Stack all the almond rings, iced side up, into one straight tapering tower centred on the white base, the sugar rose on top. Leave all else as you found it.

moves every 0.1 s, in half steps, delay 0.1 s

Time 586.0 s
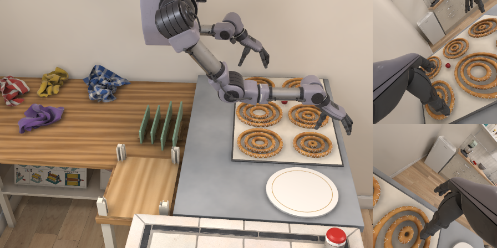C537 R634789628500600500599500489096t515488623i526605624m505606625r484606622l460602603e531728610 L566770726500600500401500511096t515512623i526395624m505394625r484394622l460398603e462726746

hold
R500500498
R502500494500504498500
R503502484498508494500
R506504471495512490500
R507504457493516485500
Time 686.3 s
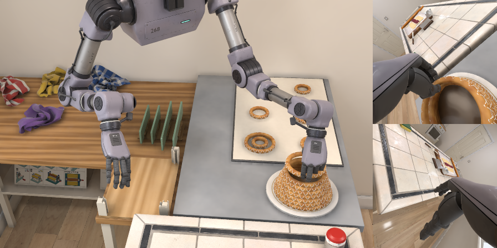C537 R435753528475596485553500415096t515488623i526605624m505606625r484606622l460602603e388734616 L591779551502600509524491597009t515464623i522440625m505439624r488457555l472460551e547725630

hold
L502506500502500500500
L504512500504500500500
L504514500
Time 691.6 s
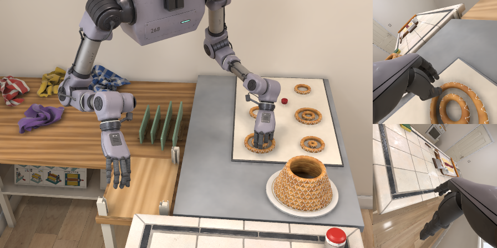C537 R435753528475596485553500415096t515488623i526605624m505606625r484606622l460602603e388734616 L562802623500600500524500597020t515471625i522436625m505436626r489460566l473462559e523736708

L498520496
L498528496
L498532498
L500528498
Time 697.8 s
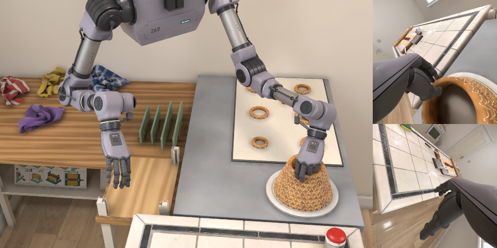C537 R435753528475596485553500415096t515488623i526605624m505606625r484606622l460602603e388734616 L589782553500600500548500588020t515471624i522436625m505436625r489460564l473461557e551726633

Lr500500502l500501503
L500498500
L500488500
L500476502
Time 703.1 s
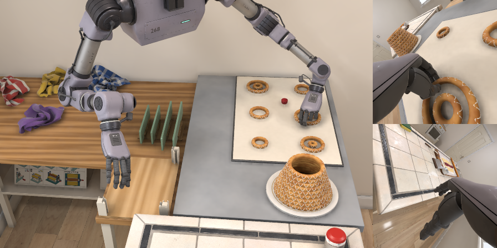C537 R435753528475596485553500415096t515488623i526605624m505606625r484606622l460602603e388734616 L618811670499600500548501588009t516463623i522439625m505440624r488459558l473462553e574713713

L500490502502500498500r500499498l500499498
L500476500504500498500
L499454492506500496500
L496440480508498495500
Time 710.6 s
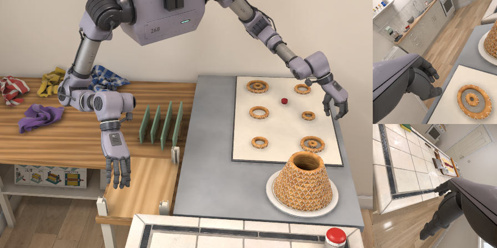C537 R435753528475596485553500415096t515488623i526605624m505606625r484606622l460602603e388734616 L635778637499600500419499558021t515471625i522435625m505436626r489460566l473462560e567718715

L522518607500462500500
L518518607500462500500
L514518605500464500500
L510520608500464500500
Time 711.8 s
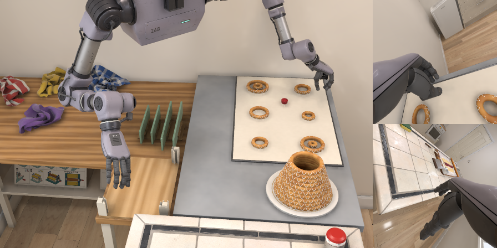C537 R435753528475596485553500415096t515488623i526605624m505606625r484606622l460602603e388734616 L641791711500600500403500476021t515471625i522435625m505436626r489460566l473462560e574681738

L486516605502466500500
L484516606502466500500
L484516606500466500500
L484516604500468500500
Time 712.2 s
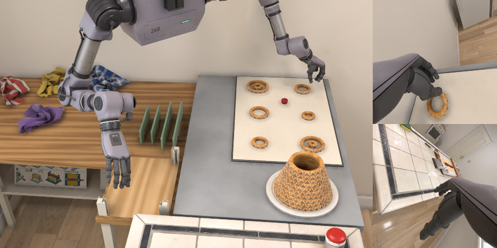C537 R435753528475596485553500415096t515488623i526605624m505606625r484606622l460602603e388734616 L639794731500600500410500456021t515471625i522435625m505436626r489460566l473462560e571681741

L485518591502472500500
L490520573502476500500
L493520543500486500500
L497518518500494500500
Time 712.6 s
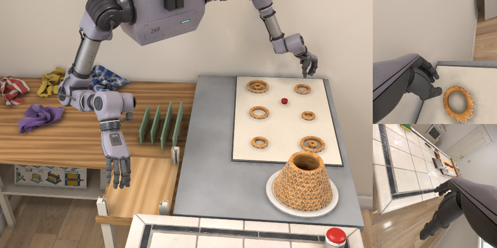C537 R435753528475596485553500415096t515488623i526605624m505606625r484606622l460602603e388734616 L636798750500600500421500439021t515471625i522435625m505436626r489460566l473462560e565686743

hold
L500504500
hold
L500500500
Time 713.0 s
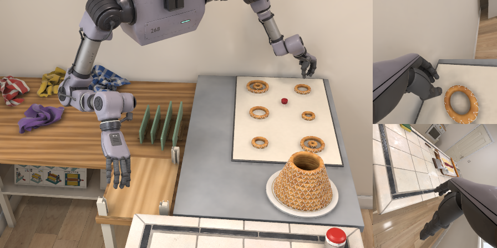C537 R435753528475596485553500415096t515488623i526605624m505606625r484606622l460602603e388734616 L636800751500600500422500438021t515471625i522435625m505436626r489460566l473462560e563690743

B499499500
B495493500
B488483500
B479472500
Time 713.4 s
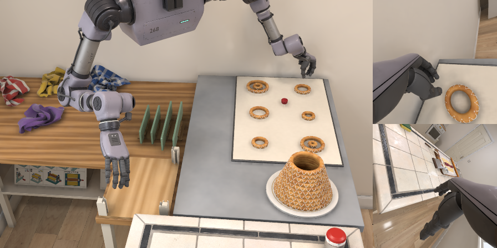C537 R433753528475596485553500415096t515488623i526605624m505606625r484606622l460602603e387734616 L634799751500600500422500438021t515471625i522435625m505436626r489460566l473462560e561690743

B472463500
B467456500
B465453500
B464452500
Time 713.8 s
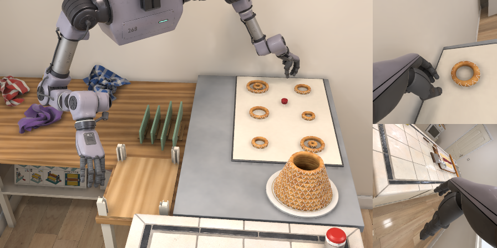C537 R409753530475596485553500415096t515488623i526605624m505606625r484606622l460602603e361734618 L609800753500600500422500438021t515471625i522435625m505436626r489460566l473462560e536690745

B467456500
B472462500
B478470500
B486481500
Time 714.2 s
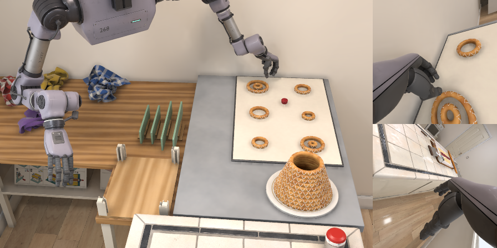C537 R387753532475596485553500415096t515488623i526605624m505606625r484606622l460602603e340734620 L587800755500600500422500438021t515471625i522435625m505436626r489460566l473462560e515690747

hold
hold
hold
hold
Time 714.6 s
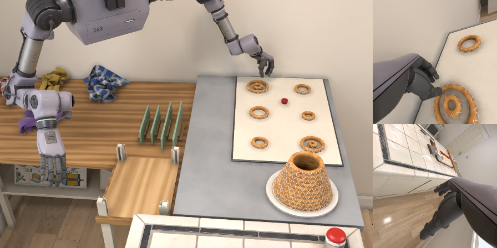C537 R385753532475596485553500415096t515488623i526605624m505606625r484606622l460602603e338734620 L586799755500600500422500438021t515471625i522435625m505436626r489460566l473462560e512690747

hold
hold
L502512502
L502526502
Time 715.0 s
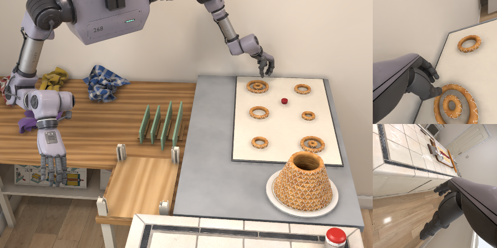C537 R385753532475596485553500415096t515488623i526605624m505606625r484606622l460602603e338734620 L586800755500600500422500438021t515471625i522435625m505436626r489460566l473462560e513690747

L502538500
L502542500
L500538500
L500528500t500497500m500502500
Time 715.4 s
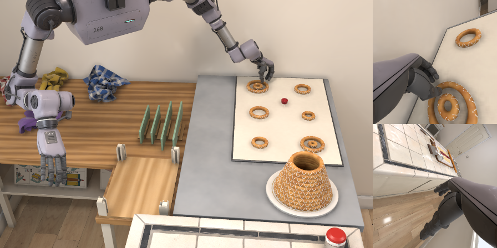C537 R385753532475596485553500415096t515488623i526605624m505606625r484606622l460602603e338734620 L586809755500600500422500438021t515471625i522435625m505436626r489460566l473462560e508703742

L500514500i500503501m500503500
L500506498t501495499i500501500m500502499
Lt502490497i500504499m500505498r500500497l500500498
Lt501497500i500503500m500502500r500499500l500500501
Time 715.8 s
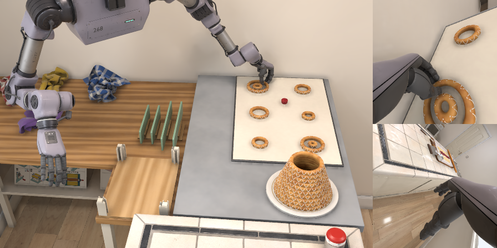C537 R385753532475596485553500415096t515488623i526605624m505606625r484606622l460602603e338734620 L586811755500600500422500438014t515467624i522437625m505439625r489460565l473462559e507706740

L500504502t500497500i500504500m500504500r500500501l500500501
Lt500503501i500499501m500499501l500500501
Lt500497499i500499500m500500499r500501500l500500499
Lt501492497i500501499m500502498r500500497l500500497
Lt501489497i500503499m500504498
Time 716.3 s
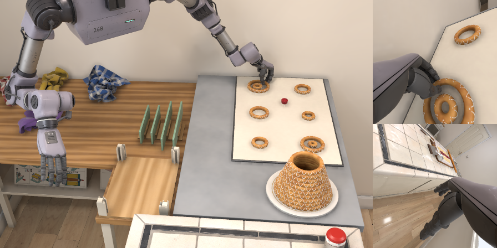C537 R385753532475596485553500415096t515488623i526605624m505606625r484606622l460602603e338734620 L587811755500600500422500438012t515466624i522439625m505440625r489460566l473462559e507706740

Lt501491497i500503499r500500497l500500497
Li500504499m500505499r500500497
Lt501492498l500500498
Lr500500497l500500498
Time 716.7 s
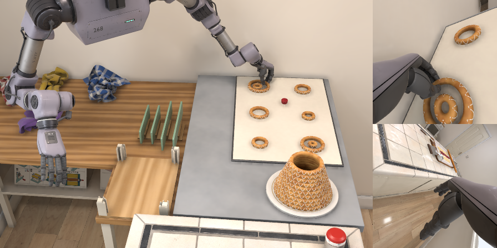C537 R385753532475596485553500415096t515488623i526605624m505606625r484606622l460602603e338734620 L587811755500600500422500438009t515464623i522439625m505441625r489460561l473462556e507706740

Lt501491498i500504499r500500497l500500498
L496500498
L498490498498500502500r500499498l500499498
L500476500
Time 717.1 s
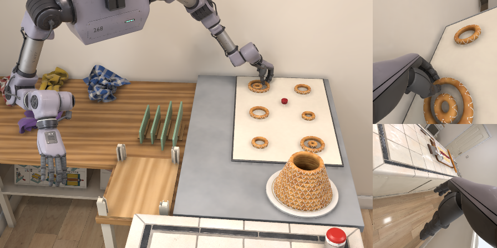C537 R385753532475596485553500415096t515488623i526605624m505606625r484606622l460602603e338734620 L586810755499600500422499438009t515464624i522439625m505441625r489460558l473462553e508705741

L504454496496502504500
L505440484496506504500r500499499l500499499
L507448461496512504500
L509464437496520504500
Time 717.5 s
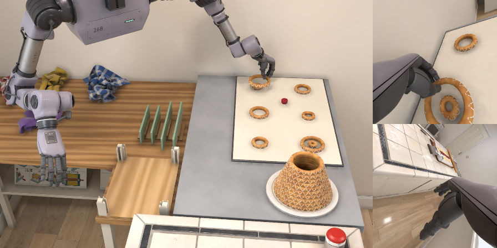C537 R385753532475596485553500415096t515488623i526605624m505606625r484606622l460602603e338734620 L587800753498600498420497440009t515464624i522439625m505441625r488459557l473461552e512693746

L511476415498526504500r500499499l500499499
L514480401500532502500
L516484394500534500500
L516484394498534500500
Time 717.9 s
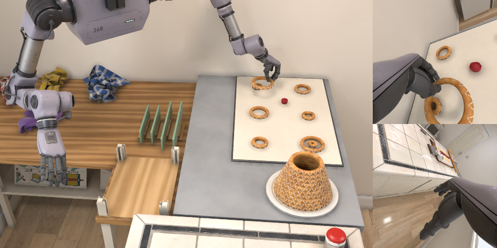C537 R385753532475596485553500415096t515488623i526605624m505606625r484606622l460602603e338734620 L590795731495600499408495461009t515464624i522439625m505441625r488458556l472460551e521683745

L516484394498534500500
L514484393500534500500
L512486393500534500500
L508486395498534500500
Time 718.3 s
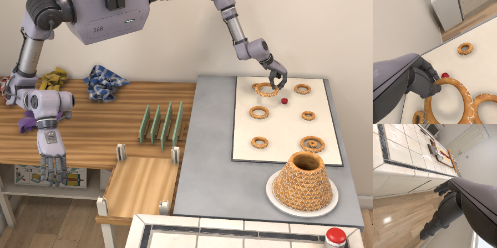C537 R385753532475596485553500415096t515488623i526605624m505606625r484606622l460602603e338734620 L593791707495600500401495486009t515464624i522439625m505441625r488458556l472460551e523686741

L502484394498534500500
L498482392500536500500
L494484392500536500500
L492484394498536500500
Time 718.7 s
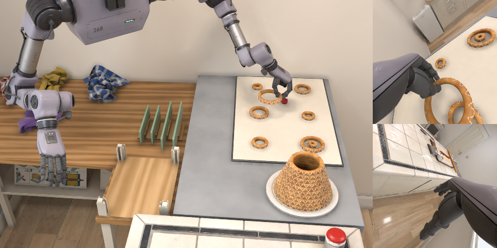C537 R385753532475596485553500415096t515488623i526605624m505606625r484606622l460602603e338734620 L592788684495600501401495512009t515464624i522439625m505441625r488458556l472460551e523694738

L492484394500536500500
L492484392500536500500
L488484395500536500500
L484484397500536500500
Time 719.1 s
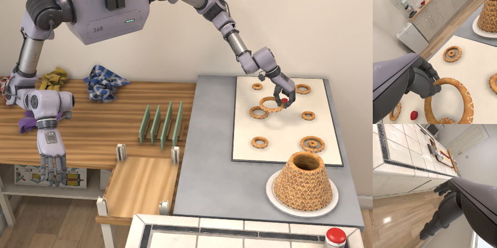C537 R385753532475596484553500415096t515488623i526605624m505606625r484606622l460602603e338734620 L590785664495600502407495535009t515464624i522439625m505441625r488458556l472460551e521704732

L480484397500536500500
L476482394500536500500
L472482396500536500500
L468484398500536500500
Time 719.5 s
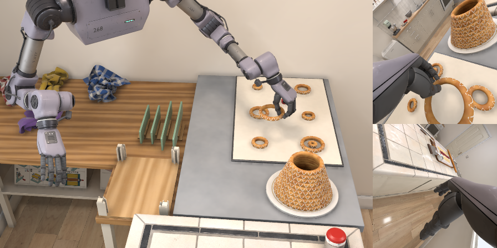C537 R385753532475596484553500415096t515488623i526605624m505606625r484606622l460602603e338734620 L586781641496600503419495559009t515464624i522439625m505441625r488458556l472460551e517717719

L466484398500536500500
L466484400500536500500
L464482399500536500500
L462482401500536500500
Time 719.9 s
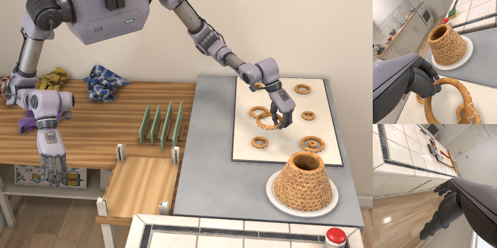C537 R385753532475596484553500415096t515488623i526605624m505606625r484606622l460602603e338734620 L578778619497600504438495579009t515464624i522439625m505441625r488458556l472460551e514728701

L458484405500534500500
L454484403500534500500t500491497
L451484408500534500500
L447484410500534502500
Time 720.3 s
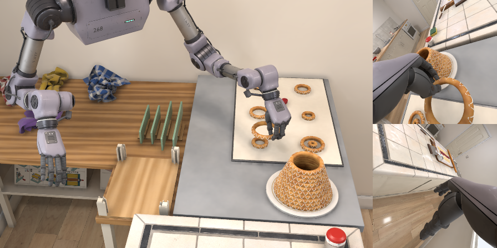C537 R385753532475596484553500415096t515488623i526605624m505606625r484606622l460602603e338734620 L569774598498600505461495592009t515464624i522439625m505441625r488458556l472460551e509734681

L445484408500534502500
L445484410500534500500
L443484410500534500500
L443484412500532500500
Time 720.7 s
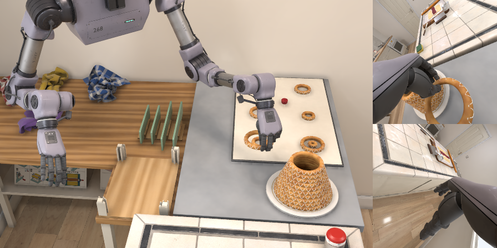C537 R385753532475596484553500415096t515488623i526605624m505606625r484606622l460602603e338734620 L555770576499600506489494599009t515464624i522439625m505441625r488458556l472460551e501734656

L447486418498530500500
L454488429498526500500
L468490450500520500500
L479492468500512500500
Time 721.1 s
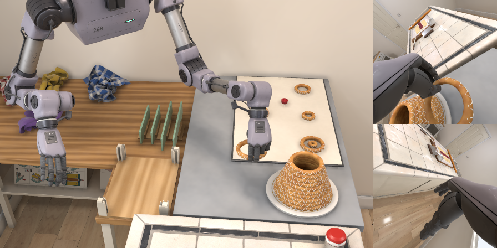C537 R385753532475596485553500415096t515488623i526605624m505606625r484606622l460602603e338734620 L546768561500600505507495600009t515464624i522439625m505441625r488458556l472460551e498730644

L491496485500506500500
hold
L502500500
hold
B501501500
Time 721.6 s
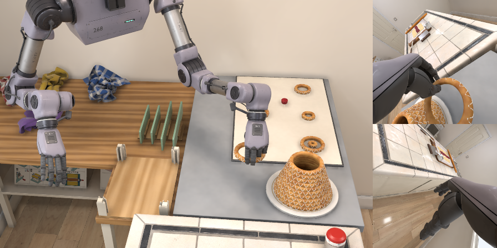C537 R385753532475596485553500415096t515488623i526605624m505606625r484606622l460602603e338734620 L544767558501600505512495599009t515464624i522439625m505441625r488458556l472460551e497729639

B505507500
B512517500
B521528500
B528538500
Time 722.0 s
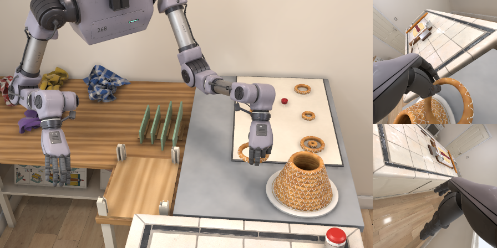C537 R393753531475596485553500415096t515488623i526605624m505606625r484606622l460602603e346734620 L552768558501600505511495599009t515464624i522439625m505441625r488458556l472460551e505729639

B533544500
B535547499
B535547499
B533544500
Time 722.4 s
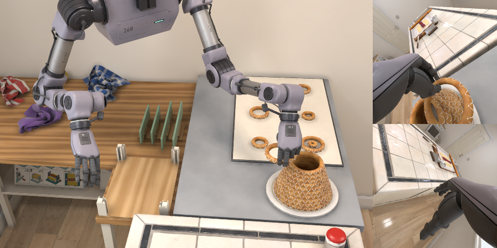C537 R415753529475596485553500415096t515488623i526605624m505606625r484606622l460602603e364734618 L574767556501600505512495599009t515464624i522439625m505441625r488458556l472460551e524729637

B529538500
B522530500
B514519500
B505508500
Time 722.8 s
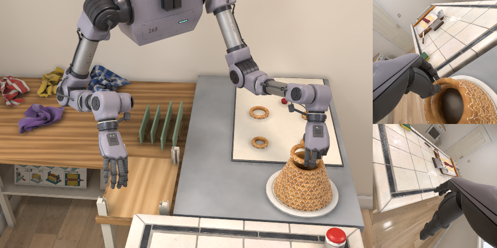C537 R435753528475596485553500415096t515488623i526605624m505606625r484606622l460602603e386734616 L593767554501600505512495599009t515464624i522439625m505441625r488458556l472460551e545729635

hold
hold
hold
hold
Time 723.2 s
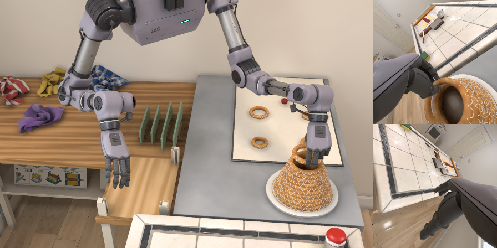C537 R435753528475596485552500415096t515488623i526605624m505606625r484606622l460602603e388734616 L594767554501600505512495599009t515464624i522439625m505441625r488458556l472460551e547729635

hold
L500504500
L500510500500500498500
L498518502498500496500
